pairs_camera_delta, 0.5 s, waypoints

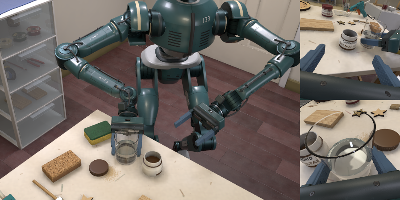R -80 174 1174, -2 89 -45, -100 -5 -6, 74. L 128 110 1186, -79 52 -34, -60 -51 61, 97. Camera 893, 6 -79 -61

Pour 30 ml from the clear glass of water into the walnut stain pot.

R: position x=+12 y=-27 z=-17 rotation rx=+5.4 ry=-3.8 rz=+5.6 grip=-10 | L: position x=+0 y=+0 z=+0 rotation rx=+0.2 ry=+0.2 rz=+0.0
